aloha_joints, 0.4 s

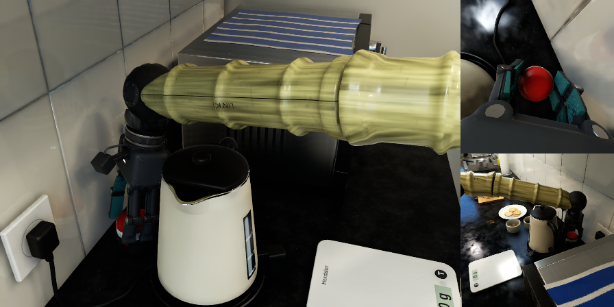R joints 117 22 -87 95 -100 71 -73, 382 -931 55, 18 -18 -97, -69 -72 0, 61. Torso joints 484. Camera 882 -609 536, -82 -24 -52, -29 96 1
[2.043, 0.376, -1.517, 1.659, -1.746, 1.234, -1.277, 0.54, 0.484]

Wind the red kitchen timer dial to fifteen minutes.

[1.981, 0.353, -1.527, 1.674, -1.727, 1.203, -0.962, 0.43, 0.483]
